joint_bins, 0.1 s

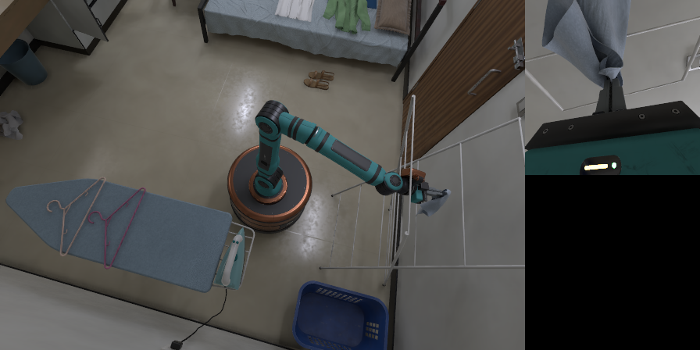R joints -74 -6 106 90 24 -94, 176 731 1143, -14 98 -17, -99 -14 0, 2. Camera 750 101 2223, -39 -8 -92, -25 97 2

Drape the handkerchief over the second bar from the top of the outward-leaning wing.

130 124 134 131 130 124 0
